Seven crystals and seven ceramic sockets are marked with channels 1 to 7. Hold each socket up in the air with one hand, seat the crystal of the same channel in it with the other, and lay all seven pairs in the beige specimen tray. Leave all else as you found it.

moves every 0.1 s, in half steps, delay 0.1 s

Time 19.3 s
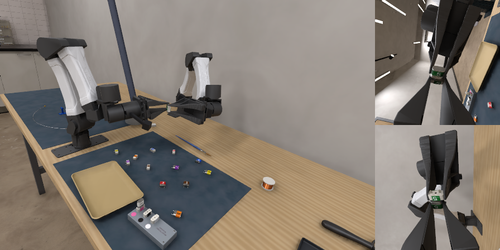C524 R495565416584498554501600501018 L489558413421489439492599492021

R497500510
R498500508
R498502504
hold
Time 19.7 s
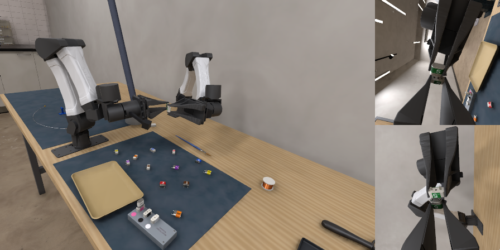C524 R495565418584498554501600501018 L489558413422489439492599492021

hold
R500500500
hold
R501504498501500498500
R503506495503498499500
R504504497503498499500
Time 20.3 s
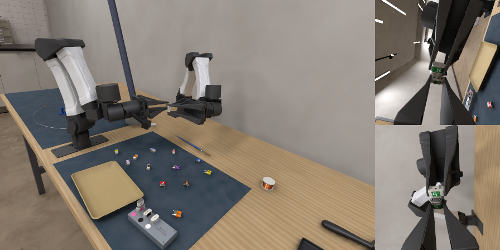C524 R495565417584498554501600502018 L489558413422489439492599492021

R502500496
hold
hold
hold
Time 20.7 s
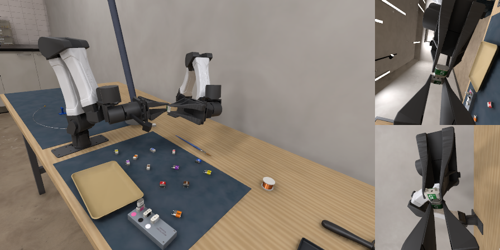C524 R495566417584498554501600503018 L489558413422489439492599492021

R501496498501500498500
R502496496502502496500
R503494490 L498498504500502500500
R503494486499504497500 L495498506500504500500
R502492487499504497500 L495498506
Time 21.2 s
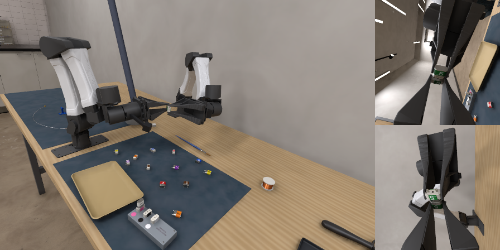C524 R495566416584496553502600504018 L489558413422489439492599492021

R503494490 L495498506498504499500
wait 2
R505492480499510497500 L490504515499510497500
R506488470498516495500 L485508526500516496500
R510478454497524492500 L479512537501524494500
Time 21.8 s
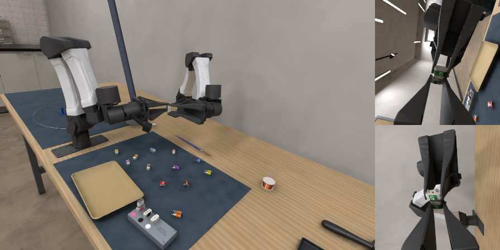C524 R495565415585496553502600504018 L489558413422489439492599492021

R513472439496532489500 L475516546500530491500
R515488431500536496500 L472510551496532489500
R516504423504540502500 L472506555494534486500
R517490412499546497500 L469516565496540485500
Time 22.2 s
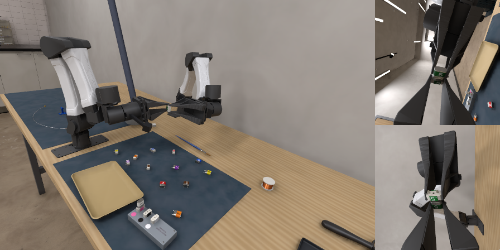C524 R496565414585496553502600504018 L489557414421488439491599492021

R517472403496552491500 L464524576499548484500
R517478405500552491500 L463522578497550483500
R517490410505550491500 L465518574496546482500
R515496436504538493500 L474516556498534486500
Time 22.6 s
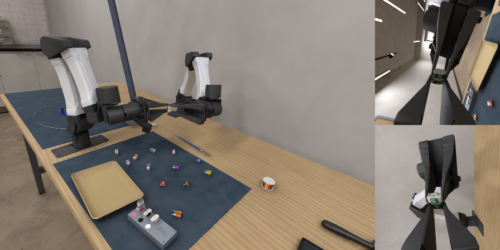C524 R496565413585496552502600504018 L489557414421488440492599491021

R509496464500522496500 L482512536500524491500
R507494481498514499500 L488508523500516496500
R504494493498506499500 L494504512501508498500
R499496506500500500500 L499500502502502501500
